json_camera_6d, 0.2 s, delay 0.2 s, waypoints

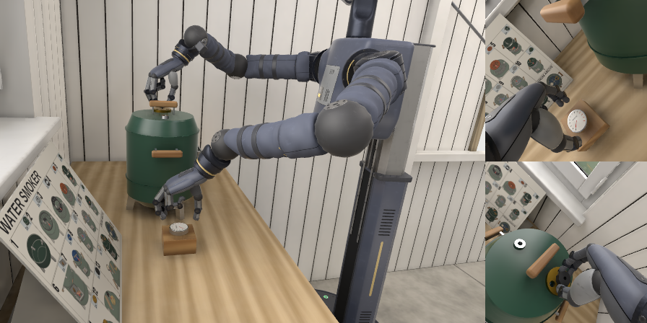R -244 -182 1093, -8 95 30, -89 7 -46, 20, tips 14 30 124, 24 65 125, 6 65 125, -10 41 58, -21 40 53. L -158 133 899, -9 95 31, 100 8 4, 66, tips 15 -6 125, 23 -87 125, 6 -87 125, -10 -40 66, -22 -40 59. Base. Camera 1251, 8 -95 -30
{"right": {"position": [-0.244, -0.182, 1.093], "rotation": [0.458, 0.304, -0.835, -0.885, 0.071, -0.459], "gripper": 0.020, "thumb": [0.014, 0.030, 0.124], "index": [0.024, 0.065, 0.125], "middle": [0.006, 0.065, 0.125], "ring": [-0.010, 0.041, 0.058], "little": [-0.021, 0.040, 0.053]}, "left": {"position": [-0.158, 0.133, 0.899], "rotation": [-0.012, -0.309, 0.951, 0.996, 0.079, 0.038], "gripper": 0.066, "thumb": [0.015, -0.006, 0.125], "index": [0.023, -0.087, 0.125], "middle": [0.006, -0.087, 0.125], "ring": [-0.010, -0.040, 0.066], "little": [-0.022, -0.040, 0.059]}, "base": [0.000, 0.000, 0.000]}

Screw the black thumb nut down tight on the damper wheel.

{"right": {"position": [-0.246, -0.182, 1.091], "rotation": [-0.376, 0.245, -0.894, -0.922, -0.190, 0.336], "gripper": 0.006, "thumb": [0.017, 0.051, 0.117], "index": [0.023, 0.054, 0.122], "middle": [0.006, 0.055, 0.121], "ring": [-0.011, 0.043, 0.056], "little": [-0.022, 0.042, 0.051]}, "left": {"position": [-0.157, 0.132, 0.899], "rotation": [-0.012, -0.309, 0.951, 0.996, 0.079, 0.038], "gripper": 0.065, "thumb": [0.015, -0.006, 0.125], "index": [0.023, -0.087, 0.125], "middle": [0.006, -0.087, 0.125], "ring": [-0.010, -0.040, 0.066], "little": [-0.022, -0.040, 0.059]}, "base": [0.000, 0.000, 0.001]}
